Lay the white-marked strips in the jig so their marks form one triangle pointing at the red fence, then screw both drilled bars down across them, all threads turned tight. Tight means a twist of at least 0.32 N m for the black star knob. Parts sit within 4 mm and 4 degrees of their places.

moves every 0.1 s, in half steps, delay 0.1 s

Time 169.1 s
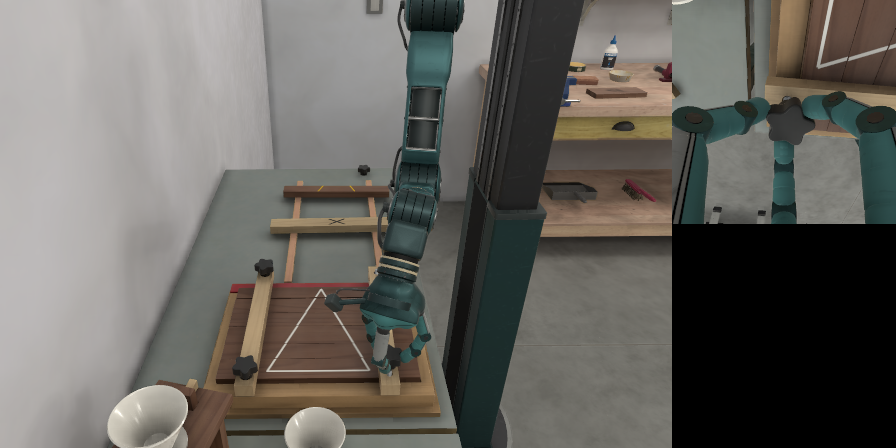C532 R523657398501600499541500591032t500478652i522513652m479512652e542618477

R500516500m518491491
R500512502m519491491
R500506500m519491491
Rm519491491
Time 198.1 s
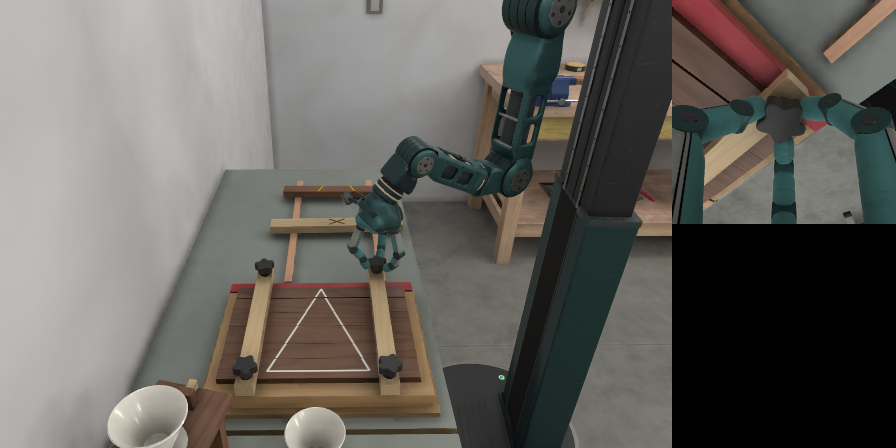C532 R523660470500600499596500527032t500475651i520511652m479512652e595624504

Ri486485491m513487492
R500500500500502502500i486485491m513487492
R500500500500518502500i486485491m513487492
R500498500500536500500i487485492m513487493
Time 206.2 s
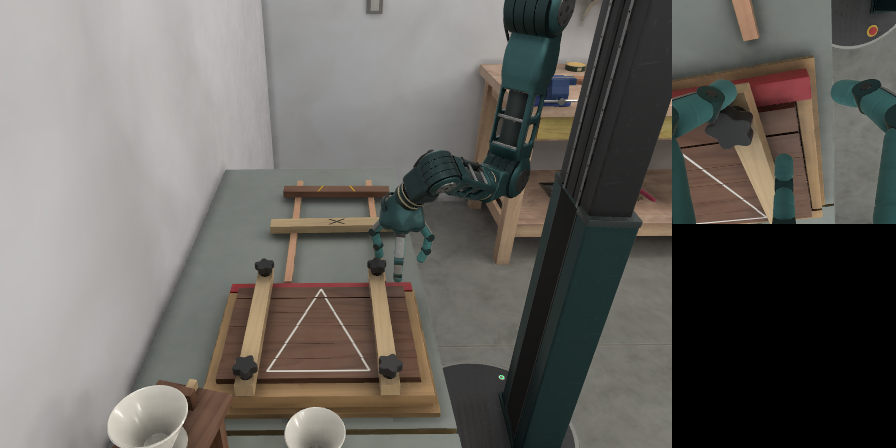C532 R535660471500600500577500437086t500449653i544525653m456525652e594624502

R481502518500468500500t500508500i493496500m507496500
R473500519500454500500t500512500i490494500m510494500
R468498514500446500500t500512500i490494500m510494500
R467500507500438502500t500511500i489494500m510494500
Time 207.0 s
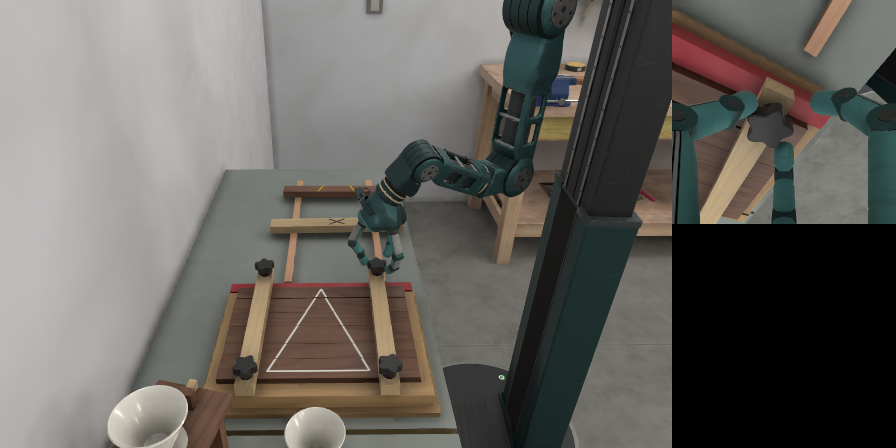C532 R524661472501600501600499509045t500469652i526515651m473515651e596624504

R493500483498462502500t500508498i491495497m509495498
R496500489500478500500t500509497i489493496m510494497
Rt500496501i504503502m496502502
Rt500493502i508505503m494504502
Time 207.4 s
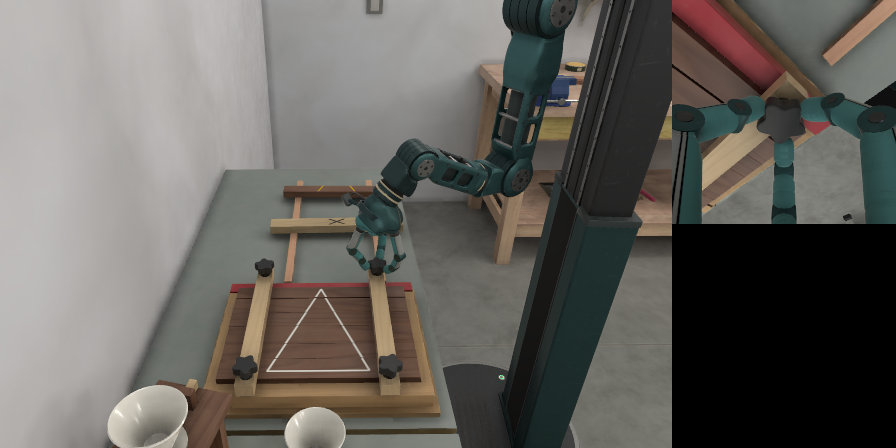C532 R523661470500600501596500527034t500474650i520512650m477513651e595624504

Rt500493502i509505503m493504502
Rt500501501i499500501m500500501
Rt500504500i496498500m504498500
R502500502t500505500i495497500
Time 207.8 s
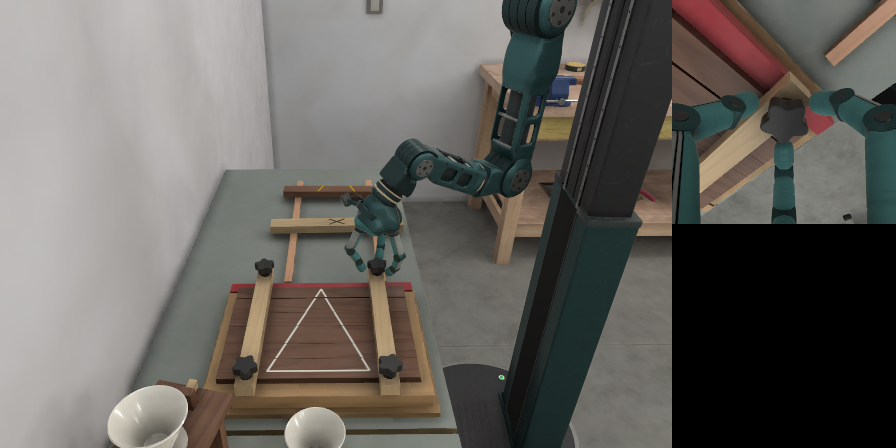C532 R523661470500600500596500527047t500469653i527516653m472516653e595624504

Rt500505500i495497500m505497500
Rt500505500i495497500m505497500
Rt500505500i495497500m501500500
Rt500502500i499500499
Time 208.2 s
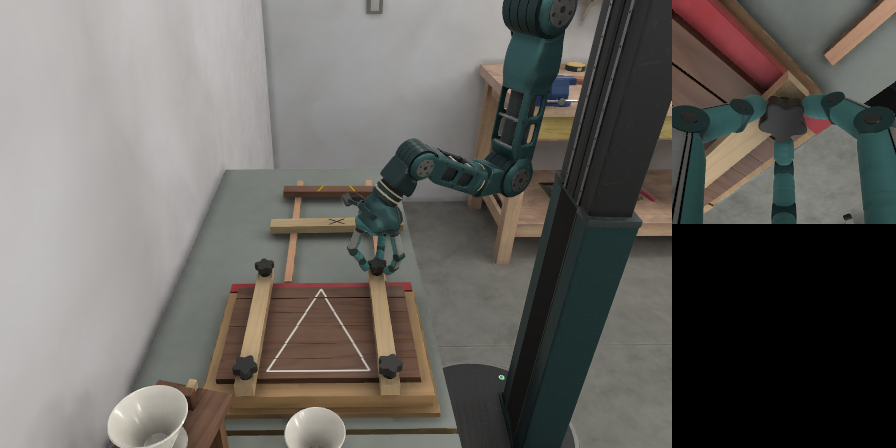C532 R523661470500600500596500527036t500475653i522513653m476514653e595624504

Rt500511495i485491492m517490492
Rt500520490i474485484m529484484
Rt500522489i472484483m530483483
R498498500500504500500t500523488i471484481m530483481
R498498500500520500500t500526486i468482478m533481478
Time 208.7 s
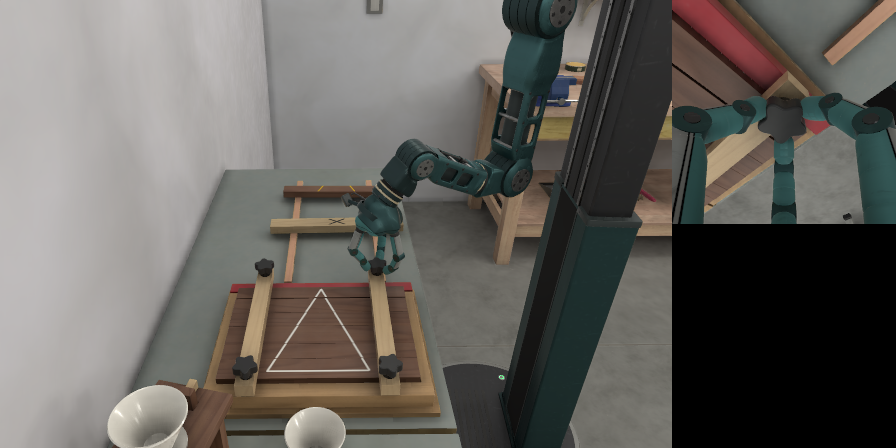C532 R523661470500600500596500527032t500476652i520512652m478513652e595624504

R500498500500544500500t500529484i466480475m535480475
R500498500500570500500t500530483i464480473m537479473
R500498500500588500500t500528484i467481476m534480476
R500498500500596500500t500522489i473485483m528484483
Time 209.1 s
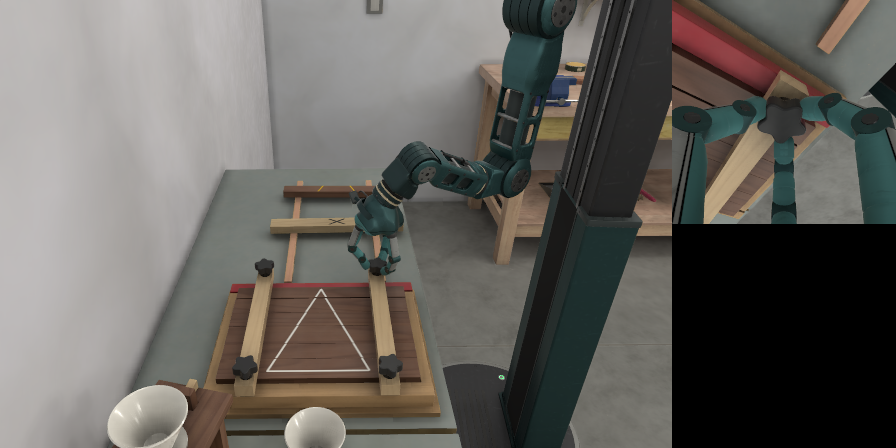C532 R523661470500600500600500497031t500477652i519511652m478512652e594624503

R498498500500596500500i474485484m527484484
R498498500502574500500t500525487i471483481m530482480
R498498500502544500500t500527485i468481477m534480477
R498498500500520500500t500530482i465479473m537479473
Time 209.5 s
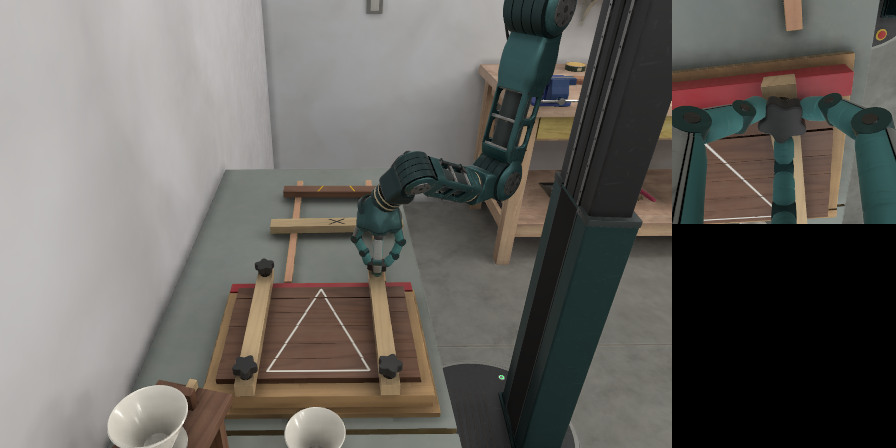C532 R523661470500600500578500438031t500476652i520511652m478513652e587623497

R498498502500508500500
hold
Rt500530483
Rt500523488i472484482m529483482
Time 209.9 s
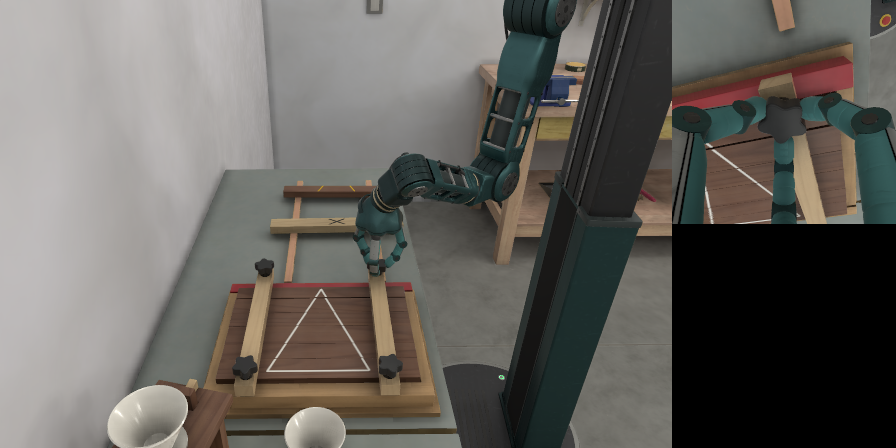C532 R523661470500600500572500431031t500477652i519511652m479512652e586623496

Rt500508497i490494496m511494496
Rt500499500i501500500m500500501
Rt500499500m499500500
Rt500499499i501501499m499501499
Rt500498499i501501499m499501499
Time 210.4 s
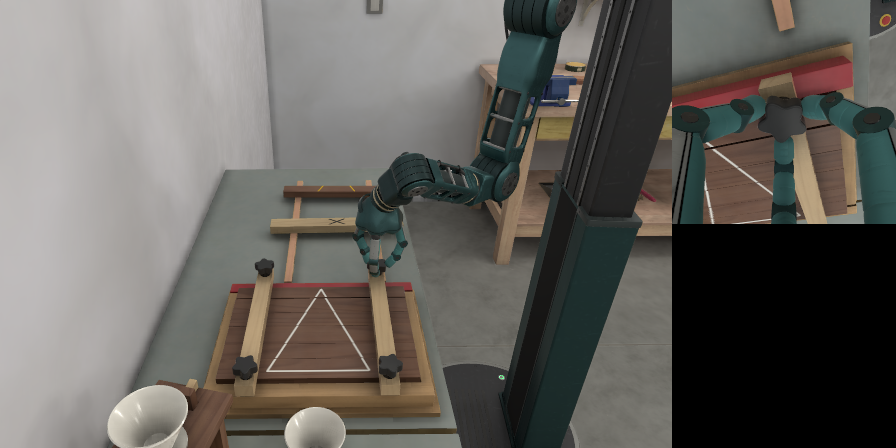C532 R523661470500600500572500431036t500474652i522513652m476514653e586623496

Rt500496500i504503500m497502500
Rt500496501i505503501m497502500
Rt500497501m497502500
Rm499501499
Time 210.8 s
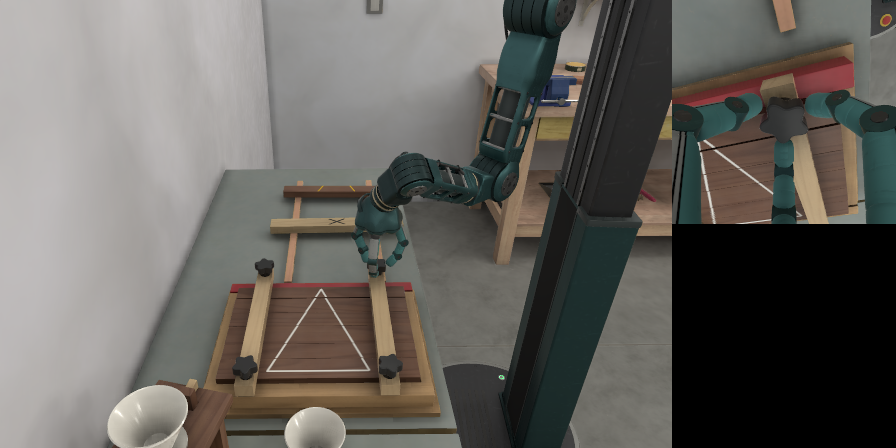C532 R523661470500600500572500431044t500470652i526515652m473516653e586623496

R502500500500496500500t500499500m500500499
R502500500500474500500m501500500
R500500500500450500500
R500500500500430500500
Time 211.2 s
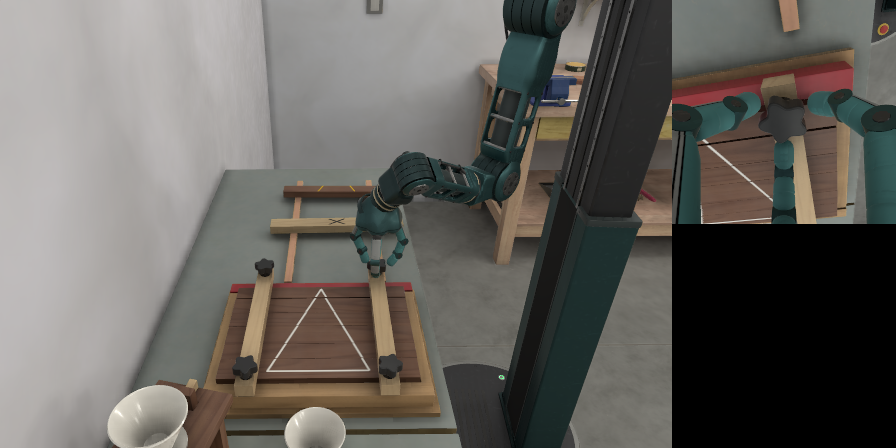C532 R523661470500600501584500445046t500469652i527516653m473516652e588623498

R500500500498418500500
R500500500498416500500
R500500500498418500500
R500500500500432502500
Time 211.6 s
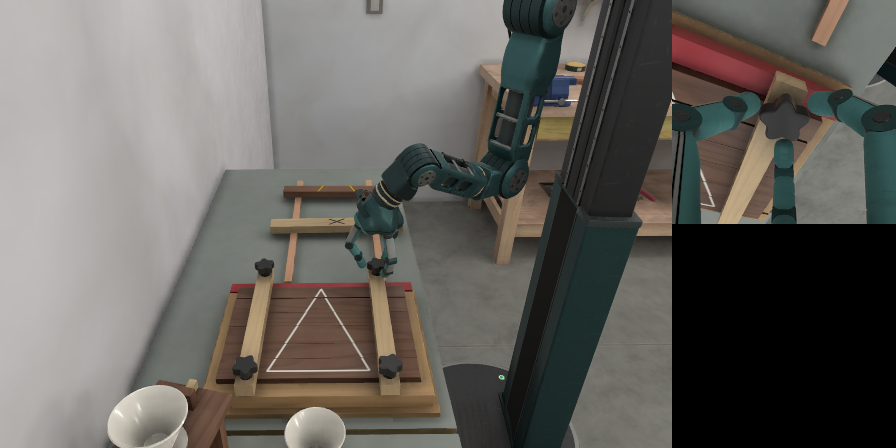C532 R523661470500600500600500495046t500469652i527516653m473516652e593624502

R498500502500448502500
R500500502500472500500
R500498500498490500500
R500500500
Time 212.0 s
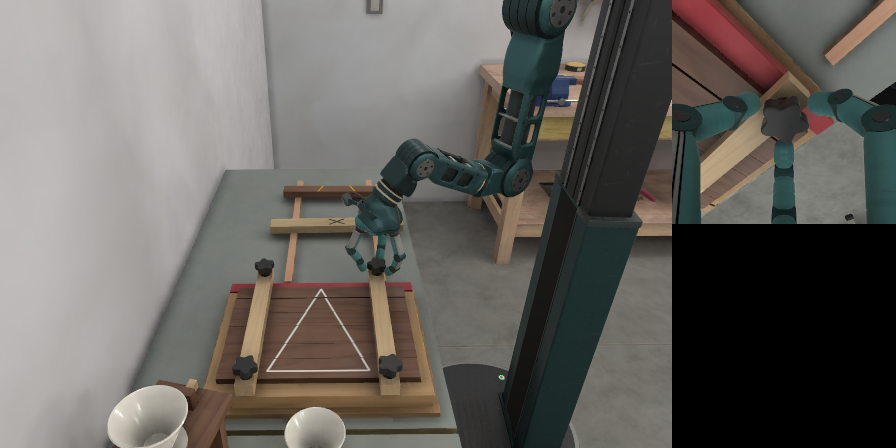C532 R523661470500600500596500527046t500469652i527516653m473516652e595624504

hold
Rt500502500i497498500m502499500
Rt500505500i495497500m504498500
Rm504498500
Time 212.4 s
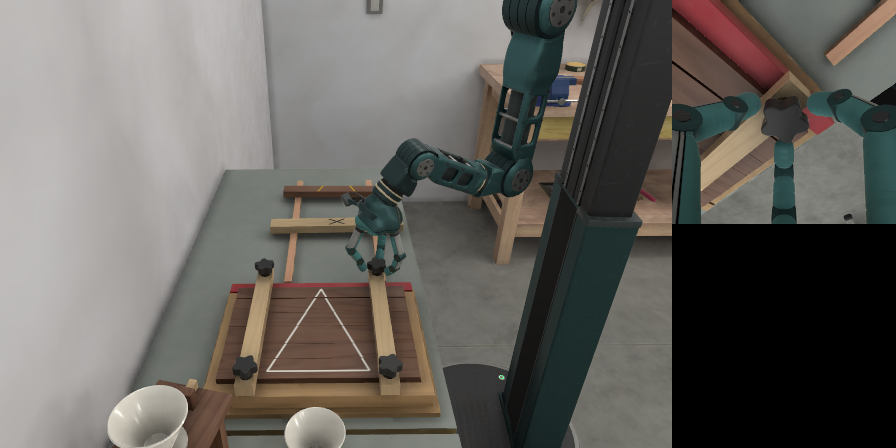C532 R523661470499600499596501527044t500470652i526515653m474515652e596624504

Rt500505500i495497500m504498500
Rt500505500i495497500m499500500
Rt500499500i495497500
Rt500506498i491495496m509495497
Rt500518492i478487487m524486489
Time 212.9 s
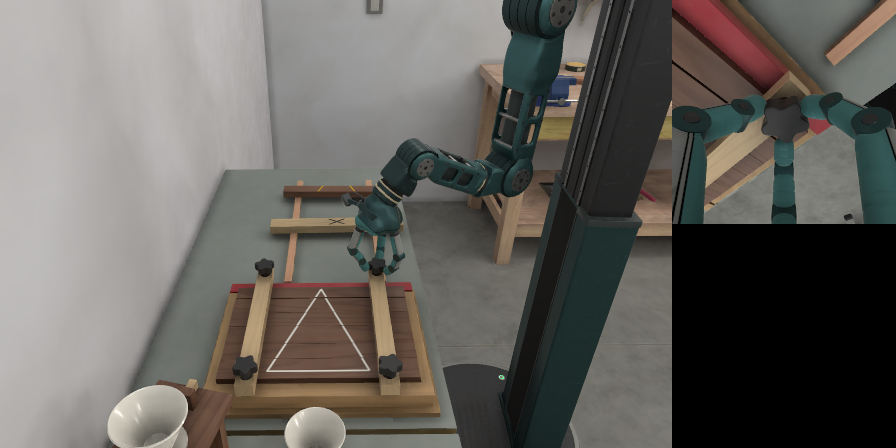C532 R523661470500600499596501527036t500474653i521512654m475514653e596624504

R500500498500504500500t500524488i472484481m529483483
R500500500502524500500m527484484
R500498500500548500500t500523488i471483480m528484483
R500498502500576500500t500526486i468481477m531482480
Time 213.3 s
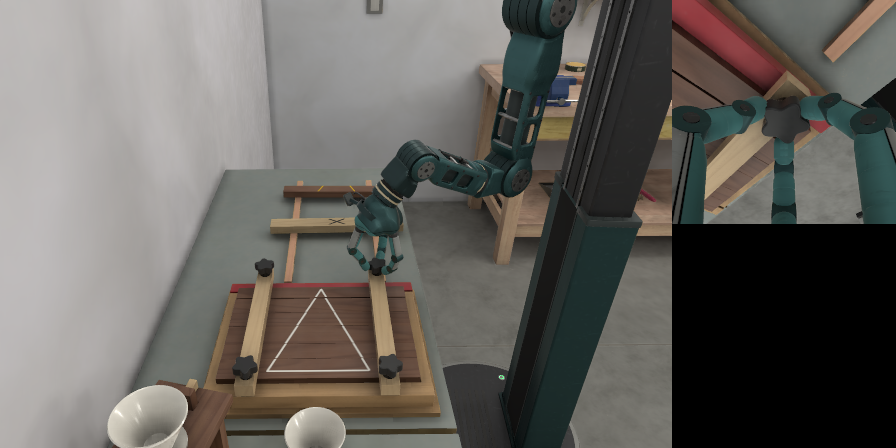C532 R523661470500600500599500516032t500476652i520511652m478513652e595624504

R500498502500596500500t500528484i465479473m534480477
R500498502500608500500t500530483i464478471m535480475
R500498502500606500500
R500498502500582500500t500529483i464478471
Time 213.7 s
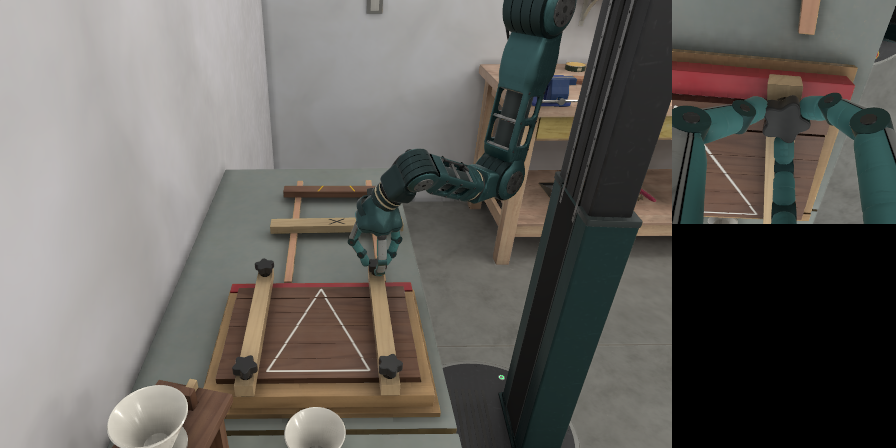C532 R523661470500600500587500450031t500477652i520511652m479512651e590624500

R502498502500552500500
R502498502500528500500
Ri463477471m533481477
Ri463477471
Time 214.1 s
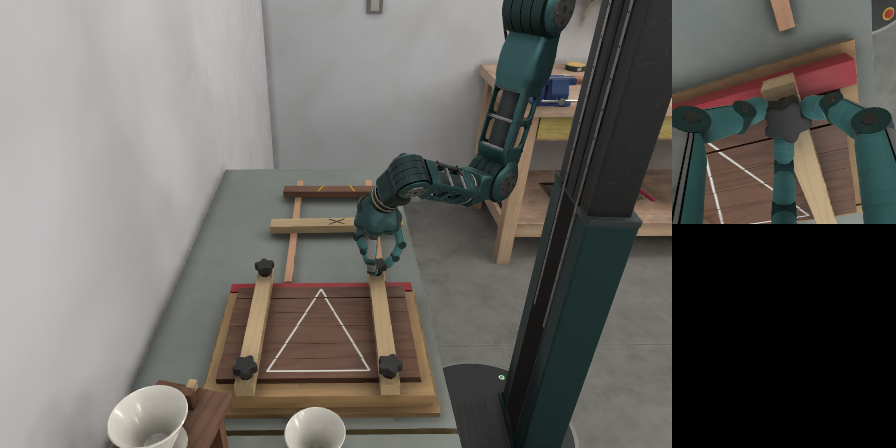C532 R523661470500600500568500427030t500477651i521512652m480512651e585623496

Ri463477471
Rt500522489i471481480m526485484
Rt500508497i489493495m510495496
Rt500499500i500500501m499500500
Rt500499500i501500500
Rt500498500m499501500
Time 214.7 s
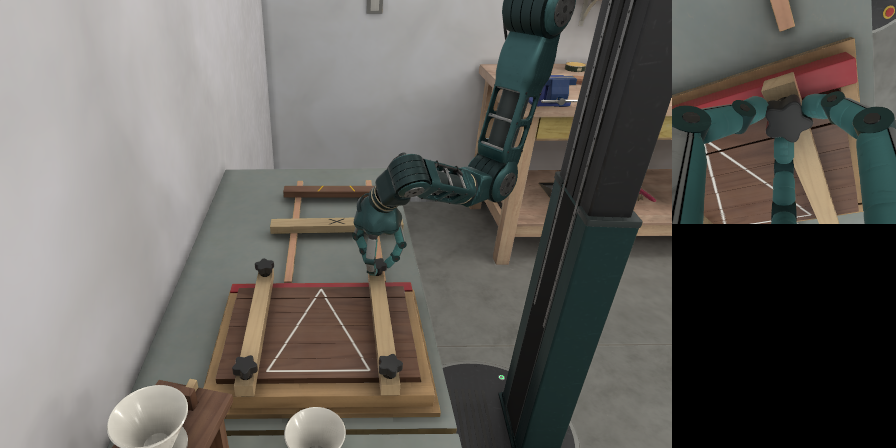C532 R522661470499600500567500426034t500475652i523513654m478513652e585623496

Rt500498499i501500499m499501499
Rt500494500i505503499m495503500
Rt500492500i507504499m494504500
Rt500492501i505503500m495503501
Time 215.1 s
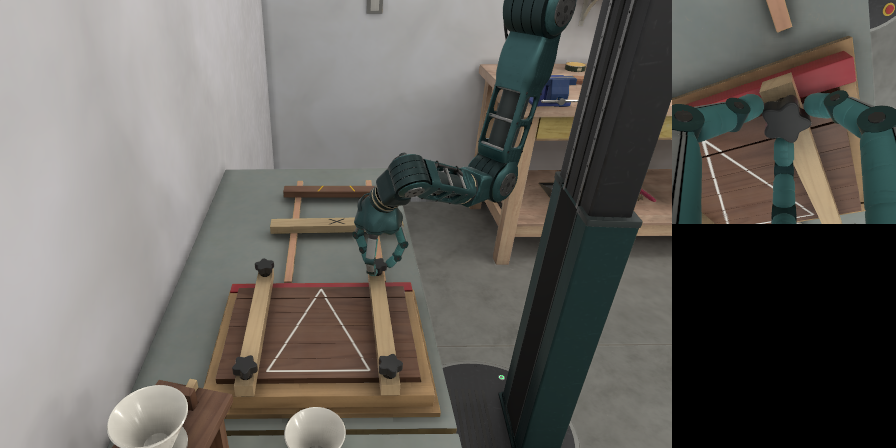C532 R523661470500600500566500425042t500471652i525515652m475514652e585623495

Rt500497501
R500498498
R500492498
R500484500t500501500
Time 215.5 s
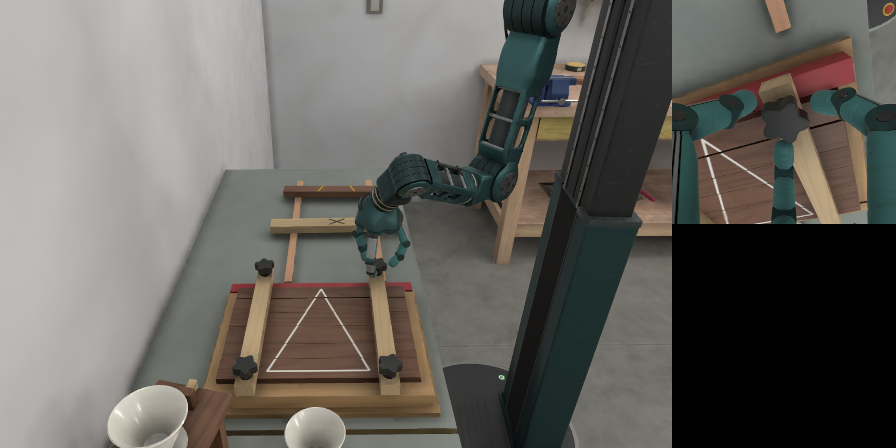C532 R523660470500600500566500425050t500466653i529517653m472516652e585623495

R500478500
R500476500
R500484500
hold
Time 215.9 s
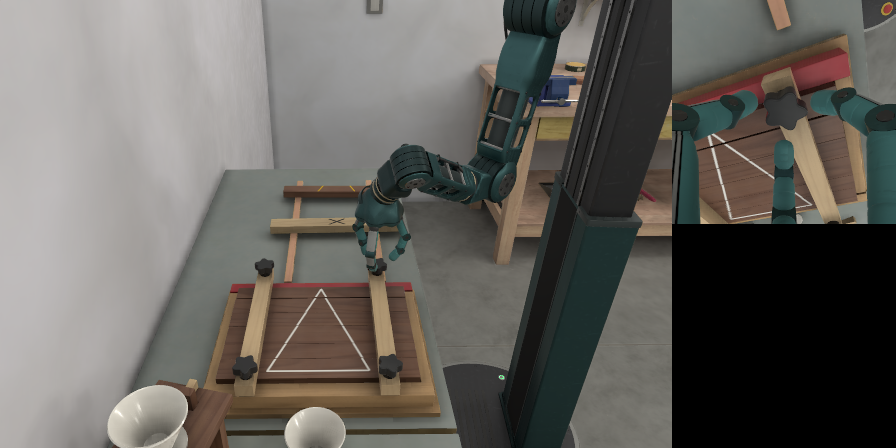C532 R523656470499600500566500425050t500467653i529517653m472516652e584623494

hold
hold
R502496487492492512500t500503499i497498499m502499499
R502494471484480523500t500509498i489494497m510494497
R505494450479466539500t500503499i496498499m503498499
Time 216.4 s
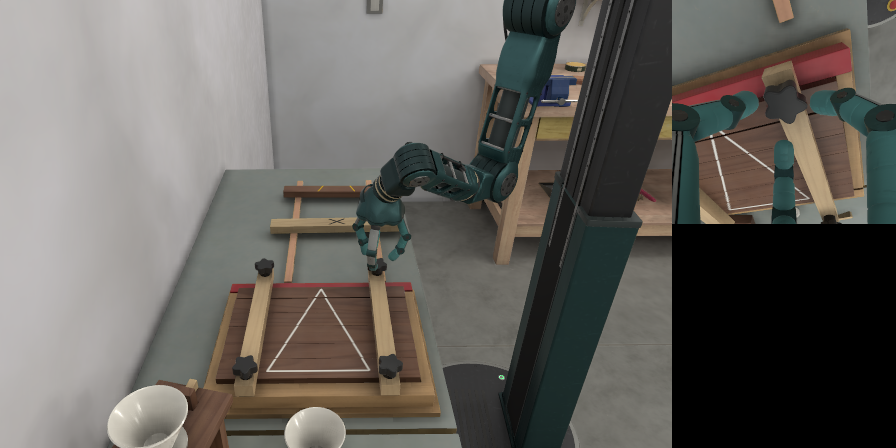C532 R523655467492599494571502429043t500470652i526515652m475515651e587623497

R505492432475452552500t500508498i490494497m510494497
R507492409479440557500t500496501i505503502m495503502
R506494393486432556500i505503502
R503494379499426547500
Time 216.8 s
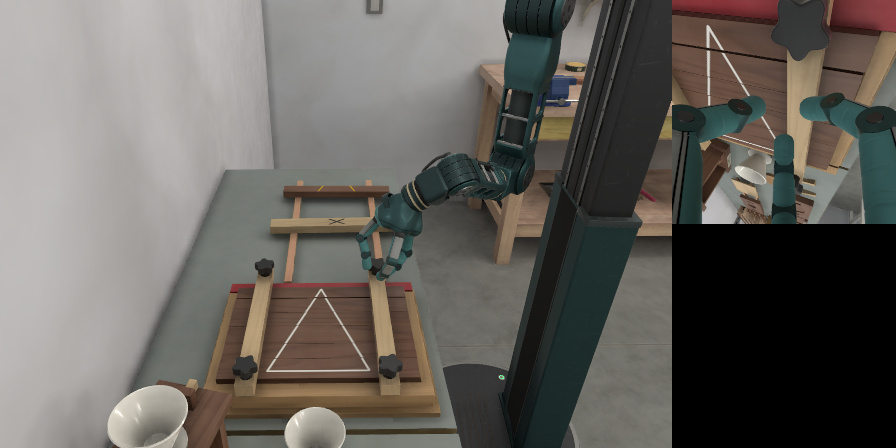C532 R523653451465590474587522456037t500472651i523513651m478513651e598624506

R502496373513424536500
R499496370527422521500
R497494370538424509500
R496494376550428494500
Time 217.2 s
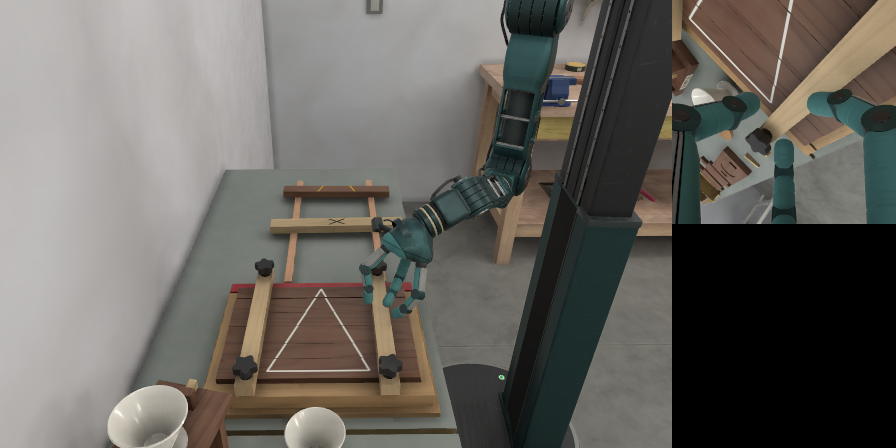C532 R523652425464586464590542512046t500469652i527515653m473516652e596624504

R496498385555430481500
R495508401555438469500
R493522424550452464500
R496532456532470473500
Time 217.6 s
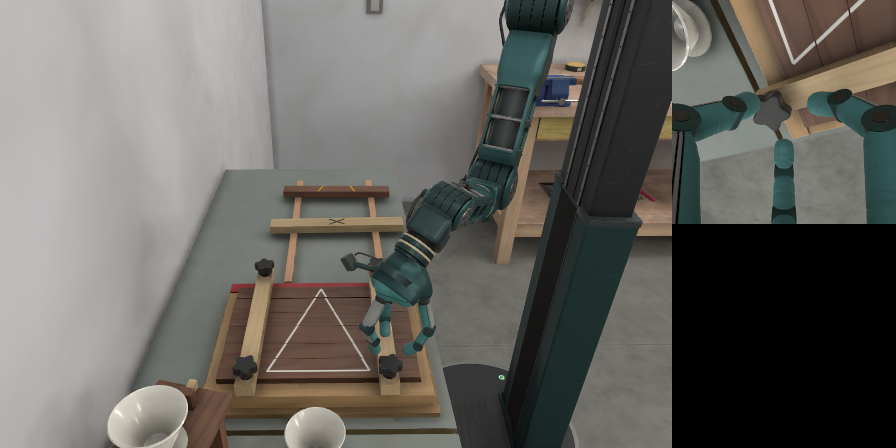C532 R524654402491599491576513564046t500469652i527515653m473516652e579617477

R499538484512488488500
R502530500
R503510504498500500500
hold
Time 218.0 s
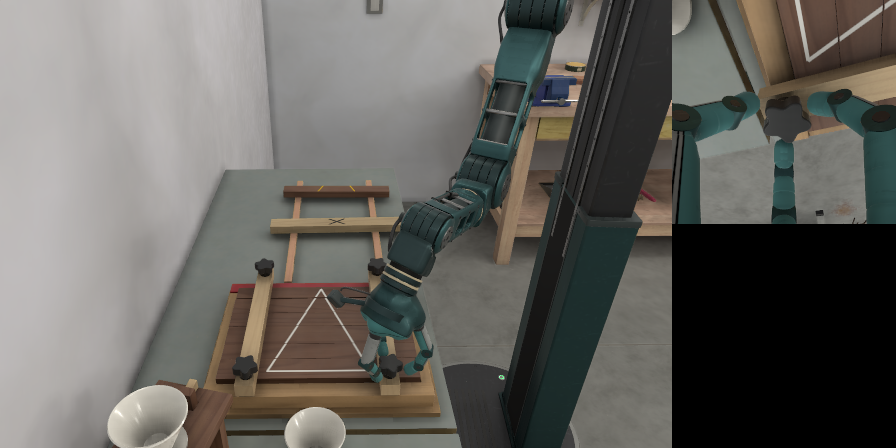C532 R524661399500600500570500571046t500469652i527515653m473516652e572611466

hold
hold
hold
Rt500504500i495497500m504497500
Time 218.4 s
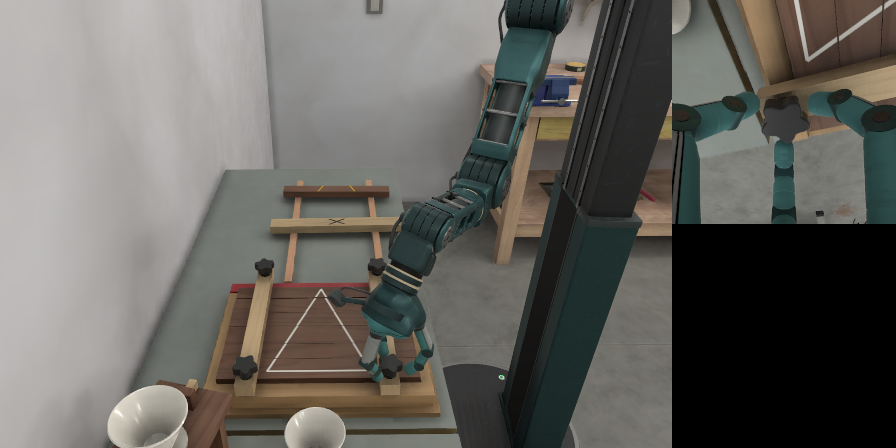C532 R524661399500600500570500571046t500469652i527515653m473516652e572611466

hold
Rt500504500m504497500
Rt500504500i495497500m504497500
Rt500504500i495497500m501500500
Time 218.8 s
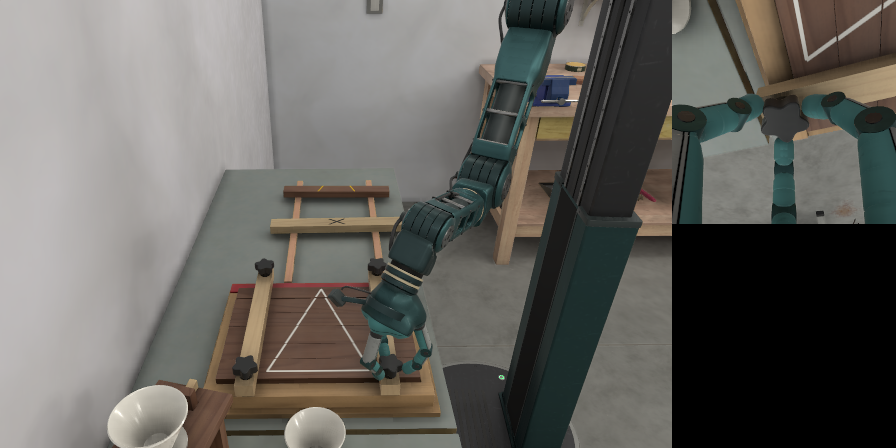C532 R524661399500600500570500571037t500473652i522513653m476514653e572611466

Rt500503499i495497498m505497498
Rt500512495i483490491m518490491
Rt500521490i473485483m528484484
R500500500500510500500t500522490i472484482m528484483
R498500500500528500500t500521490i472484482m528484483
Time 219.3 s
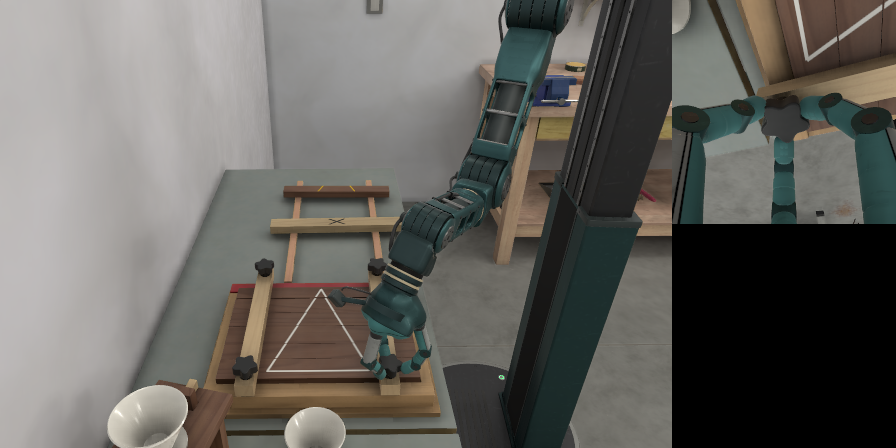C532 R524661399500600500571500571032t500476652i520512652m479512652e572611466

R500500500502552500500t500523488i470483479m529483481
R500500500502578500500t500525487i466481476m532481478
R500500500500592500500t500528484i464479472m535480474
R500498500500596500500m535480474
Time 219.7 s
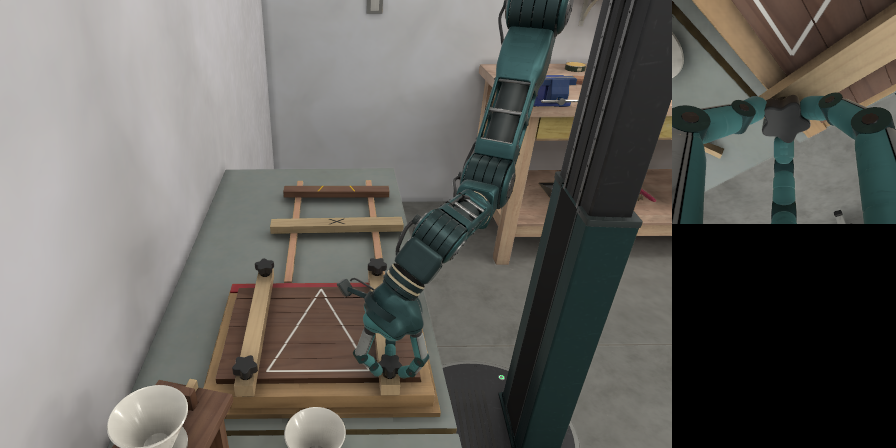C532 R524661399501600500594499534031t500476651i520512652m480512652e572609463

R500498500500586500500
R500498500500562502500
R500498500500534502500
R500498500500514500500
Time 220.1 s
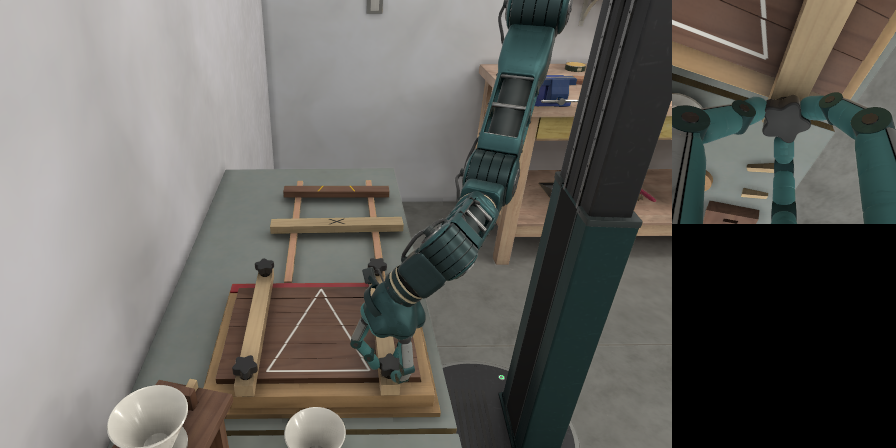C532 R523661399500600500598500482031t500476651i520512652m480512651e571603455

hold
hold
R500498500500522500500
R500498500500544500500
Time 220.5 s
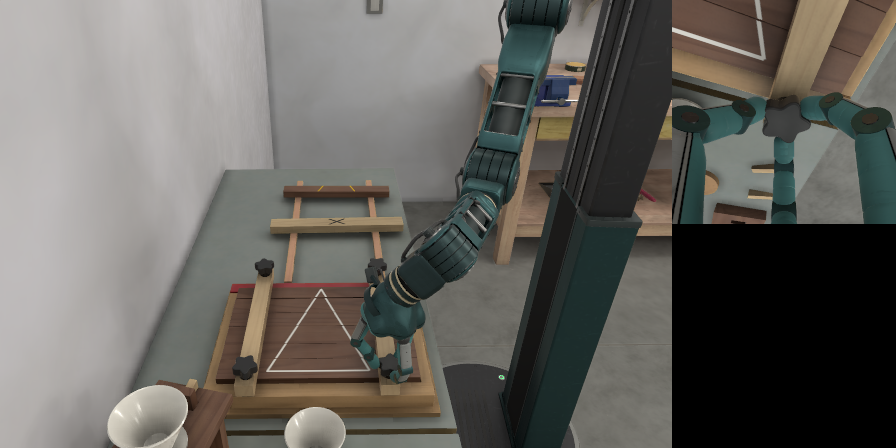C532 R523661399500600500598500479031t500477651i520512652m480512651e571602454

R500498500500564500500
R502498500500576500500
R502498500500564500500i463479471m535481475
R502498500500542500500
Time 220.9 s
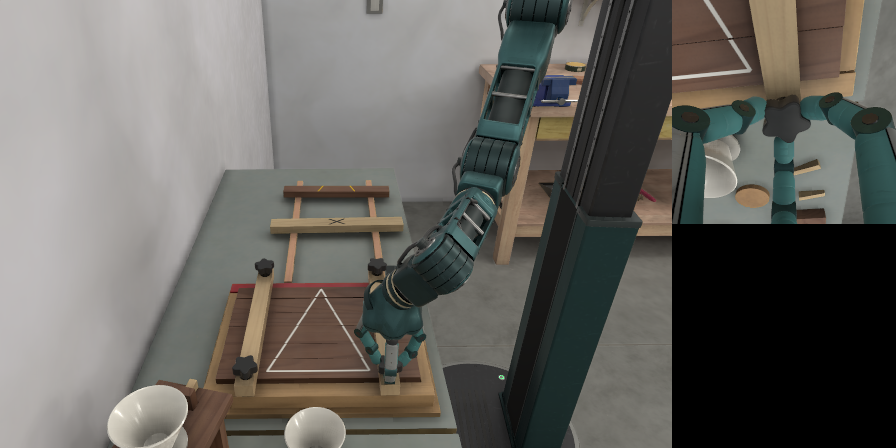C532 R523661399500600500578500438030t500476651i520512652m480512651e567594447

R502498500500522500500
hold
Rm535481475
Rm535481475
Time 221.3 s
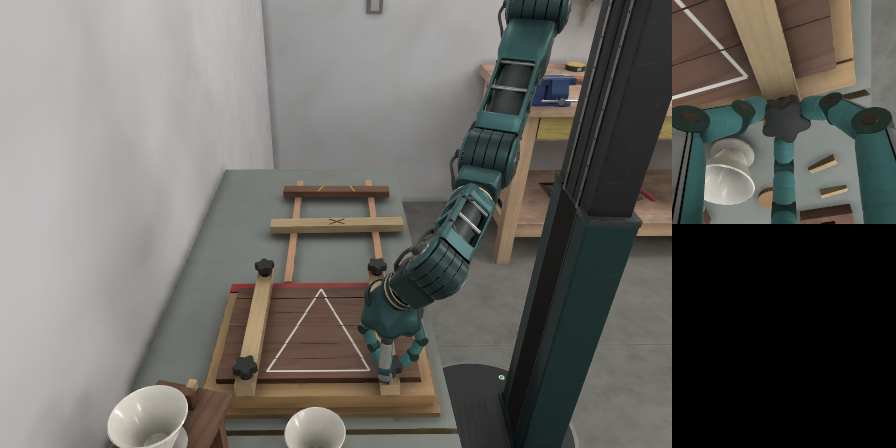C532 R523661399501600500570500429031t500476651i520512652m480512651e565589443

Rt500522489i471483480m527485483
Rt500508497i489494495m510495496
Rt500499500i500500501m500500501
Rt500499500i501500500m499500500
Rt500499500i501501500m499501500
Rt500499499i501501499m498501499
Rt500495499i505503499m495503499
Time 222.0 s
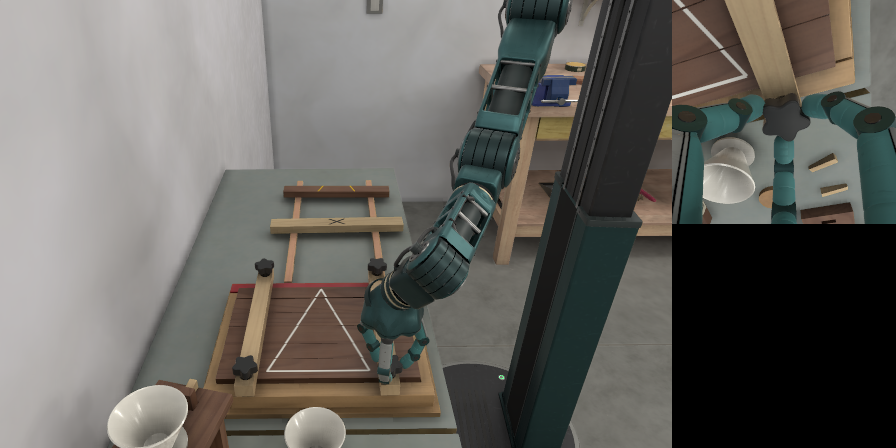C532 R523661398500600500570500428036t500473652i523513653m478513652e565589443

Rt500493500i507504499m494503500
Rt500492501i505503500m495503501
Rt500497501
R498498500t500500501
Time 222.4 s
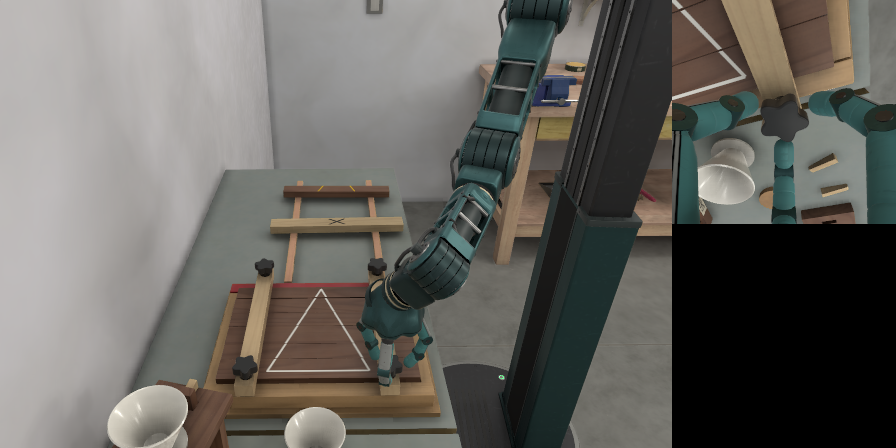C532 R524661398501600500569500428049t500466652i528516652m473516652e565588443

R498492500
R500484500t500501500
R502478502
R502476502
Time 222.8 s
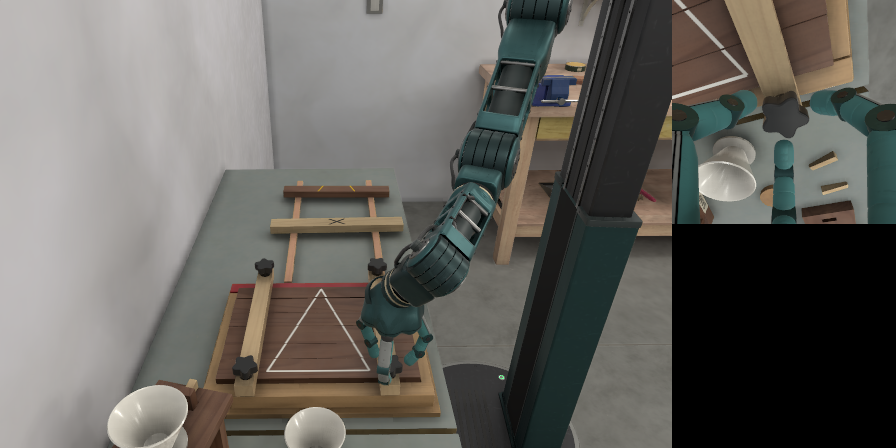C532 R523659399501600500569500428050t500466653i529517652m472516652e565589443

R500484500
hold
hold
hold
